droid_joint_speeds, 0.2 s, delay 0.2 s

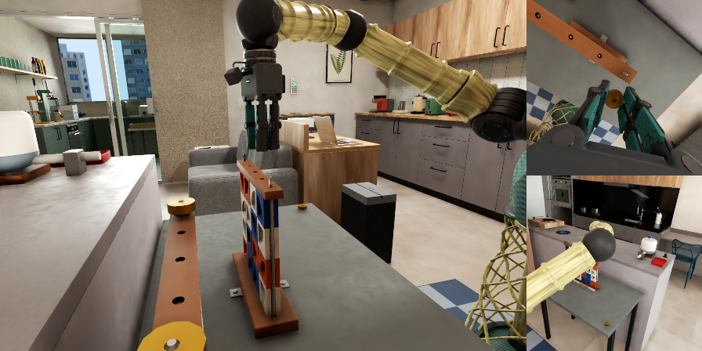R joints 138 44 39 86 -56 -81 -151, 800 -400 272, 0 1 -100, -8 -100 -1, 25. Torso joints 496. Base. Camera 1145 106 350, -55 -80 -24, -82 57 -3

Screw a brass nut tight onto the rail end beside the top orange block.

[-0.06, -0.04, 0.01, -0.09, 0.00, 0.03, -0.12, 0.84, 0.000, 0.000, 0.000, 0.00]
